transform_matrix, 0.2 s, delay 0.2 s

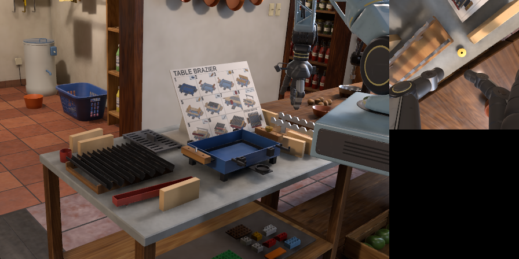R 499 -598 130, 0 1 -100, 54 -84 -1, 38, tips 0 -32 176, 30 122 160, 0 30 178, -30 124 158. Base. Camera -73 1109 599, 49 -80 -33, -84 -54 5
matrix: 0.840 0.542 -0.005 0.499 0.542 -0.840 0.005 -0.598 -0.001 -0.007 -1.000 0.130; gripper: 0.038; thumb: 0.000 -0.032 0.176; index: 0.030 0.122 0.160; middle: 0.000 0.030 0.178; ring: -0.030 0.124 0.158
base: 0.000 0.000 0.000

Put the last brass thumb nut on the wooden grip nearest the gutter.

matrix: 0.596 0.803 -0.003 0.525 0.803 -0.596 -0.004 -0.607 -0.005 0.000 -1.000 0.065; index: 0.030 0.125 0.156; middle: 0.000 0.030 0.177; ring: -0.030 0.125 0.156
